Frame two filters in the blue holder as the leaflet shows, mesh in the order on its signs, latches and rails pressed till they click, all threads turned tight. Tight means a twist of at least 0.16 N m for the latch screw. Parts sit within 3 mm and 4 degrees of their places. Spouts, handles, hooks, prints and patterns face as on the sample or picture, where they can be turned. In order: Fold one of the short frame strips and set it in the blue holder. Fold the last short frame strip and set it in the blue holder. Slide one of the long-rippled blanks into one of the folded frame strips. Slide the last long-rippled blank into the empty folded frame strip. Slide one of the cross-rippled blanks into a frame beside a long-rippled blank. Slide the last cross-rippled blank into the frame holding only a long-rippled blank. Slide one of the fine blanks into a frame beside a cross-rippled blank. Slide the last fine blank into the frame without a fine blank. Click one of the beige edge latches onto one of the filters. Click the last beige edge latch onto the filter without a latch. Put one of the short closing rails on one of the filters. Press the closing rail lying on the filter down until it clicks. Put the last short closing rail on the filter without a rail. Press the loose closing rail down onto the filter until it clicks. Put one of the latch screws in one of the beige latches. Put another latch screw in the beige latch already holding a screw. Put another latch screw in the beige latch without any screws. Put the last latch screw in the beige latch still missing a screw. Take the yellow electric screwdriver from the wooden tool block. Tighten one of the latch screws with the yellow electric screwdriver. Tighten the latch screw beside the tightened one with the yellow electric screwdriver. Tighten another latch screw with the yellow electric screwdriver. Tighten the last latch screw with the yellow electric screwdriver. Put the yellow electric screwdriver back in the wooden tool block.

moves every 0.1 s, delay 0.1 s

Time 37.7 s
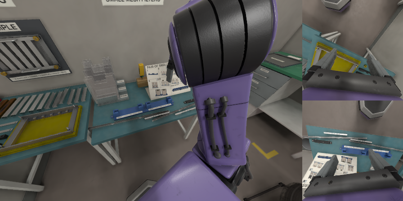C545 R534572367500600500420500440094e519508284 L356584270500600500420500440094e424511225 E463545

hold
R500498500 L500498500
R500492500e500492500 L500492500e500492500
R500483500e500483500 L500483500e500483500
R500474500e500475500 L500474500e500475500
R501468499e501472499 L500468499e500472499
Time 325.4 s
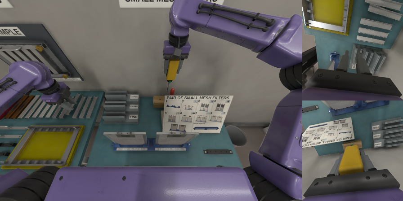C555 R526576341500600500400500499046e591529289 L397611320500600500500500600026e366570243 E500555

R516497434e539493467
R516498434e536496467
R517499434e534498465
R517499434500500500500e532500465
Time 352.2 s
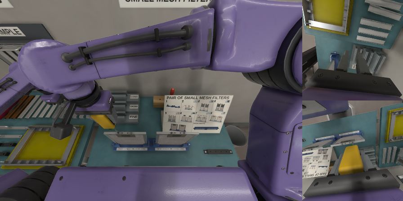C555 R462580287500600501400500499046e544513279 L397610320500600500500500600026e366570243 E500555

R500505500
hold
R500505500
hold
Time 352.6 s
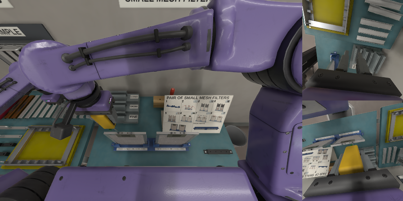C555 R462580287500600501400500499046e544513279 L397610320500600500500500600026e366570243 E500555

R500505500
hold
R500505500
hold
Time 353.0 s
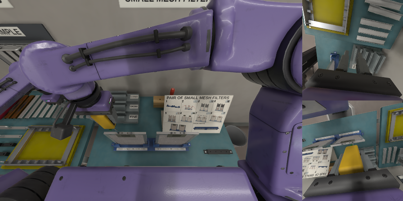C555 R462581287500600501400500499046e544513279 L397610320500600500500500600026e366570243 E500555

R500505500
hold
R501506500
hold
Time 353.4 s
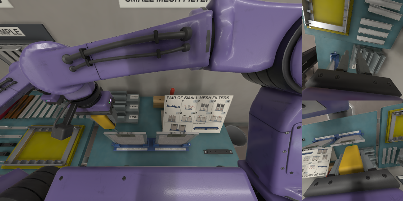C555 R462581287500600501400500498046e544513279 L397610320500600500500500600026e366570243 E500555

hold
R500506500
R500507500
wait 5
R500505500
R500503500499502500500
R500502500499497500500
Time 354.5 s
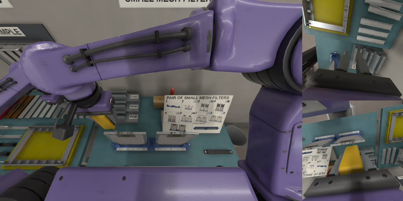C555 R462581287500600501400500497046e545513279 L397610320500600500500500600026e366570243 E500555

R500502500499492500500
hold
R500502500500495500500e500504506
R500502500500498500500
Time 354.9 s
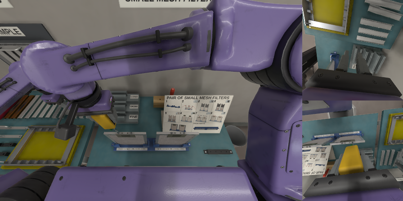C555 R462581287500600500400500491046e545514279 L397610320500600500500500600026e366570243 E500555

hold
hold
R500495500
R502488502
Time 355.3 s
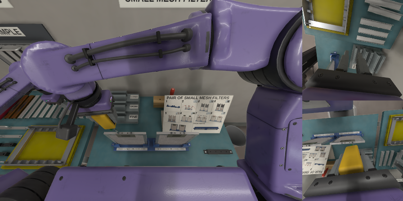C555 R462581287500600501401500489046e545515281 L397611320500600500500500600026e366570243 E500555

R512483516
R523484532500501500500
R533494547e528506515
R538504553499502500500e530511520
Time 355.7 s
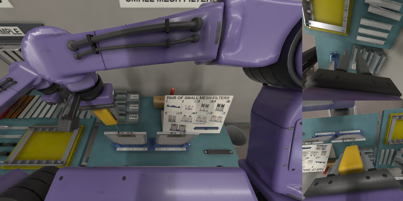C555 R465577291500600501401500489046e549514281 L397611320500600500500500600026e367570243 E500555

R539513556e530515521
R539517555500502499500e528516519
R538518554500502499500e526517518
R538518553e525518517
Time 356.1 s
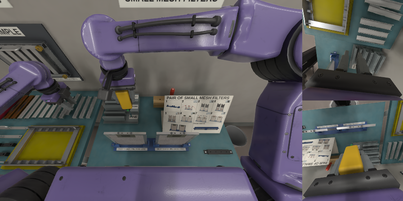C555 R479580312500600500400500491046e560520289 L397611320500600500500500600026e366570243 E500555

R538518554500502500500e523518516
R538519554e521519515
R538519555500502500500e518520514
R538520554e516522514
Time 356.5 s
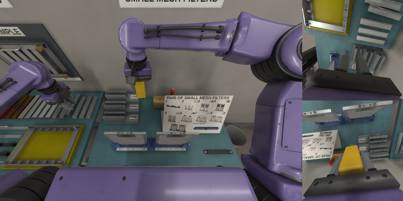C555 R490586328500600499400500493046e566525293 L397611320500600500500500600026e366570243 E500555

R538520554501502499500e513523514
R537521553501502500500
R537524552501502500500
R535528551500502500500
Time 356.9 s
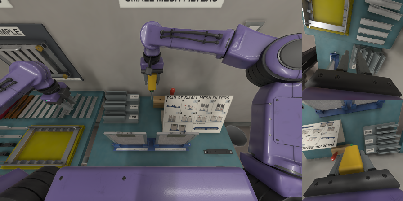C555 R503593346500600499400500495046e571532298 L397611320500600500500500600026e366570243 E500555

R533534548
R529540543500502500500e500532515
R523550534e500534514
R516555524501502500500e500534512
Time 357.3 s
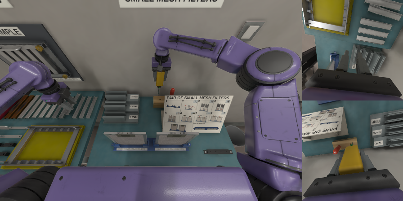C555 R514604362500600499400500497046e572541302 L397611320500600500500500600026e366570243 E500555

R509548513
R503534505
R500517501
R499507499
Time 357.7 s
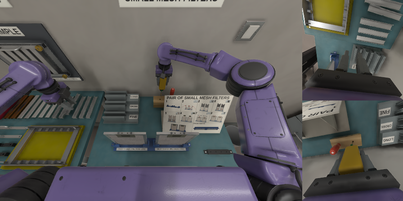C555 R519622369500600499400500499046e572551306 L397610320500600500500500600026e366570243 E500555

hold
hold
hold
hold
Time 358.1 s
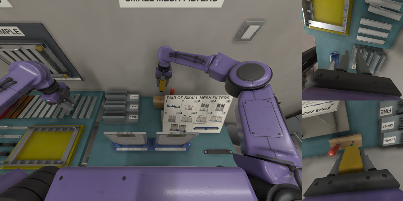C555 R519623369500600499400500499046e572552306 L397610320500600500500500600026e366570243 E500555

hold
R499497499
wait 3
R500503499
R500508499
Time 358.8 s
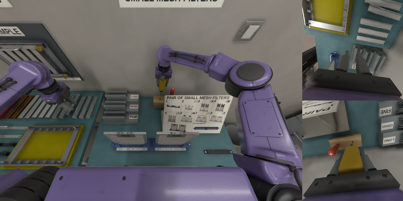C555 R518623369500600500400500499046e572552306 L397610320500600500500500600026e366570243 E500555

R500513499
R501515500
R501521500
R501528500
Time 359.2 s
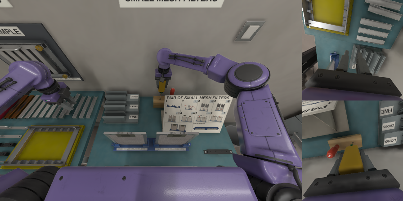C555 R518626369500600499400500499046e571553306 L397610320500600500500500600026e366570243 E500555

R500533499e497518505
R500534499e497520505
R500528499e497517504
R500521499e497513503
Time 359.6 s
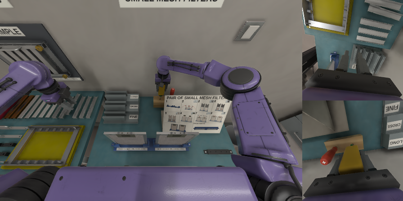C555 R519639369500600500400500499046e571560308 L397611320500600500500500600026e366570243 E500555

hold
R500504499
hold
hold
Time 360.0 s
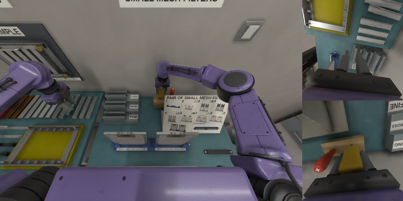C555 R518642369500600500400500499046e570561308 L397611320500600500500500600026e366570243 E500555

R500501499499500500524 L500500500500500500540
L500500500500500500540
L500500500500500500540
R500500500500500500500 L500500500500500500533
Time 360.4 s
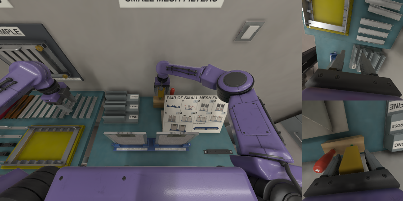C555 R518643369500600499400500499070e570562308 L397611320500600500500500600066e366570243 E500555

hold
hold
R500496500
R500479500
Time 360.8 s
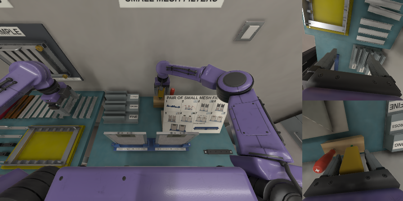C555 R518643369500600499400500499070e570562308 L397611320500600500500500600094e366570243 E500555

R501460500
R501445500e505473495
R501439498e505472494
R500439494e506471492
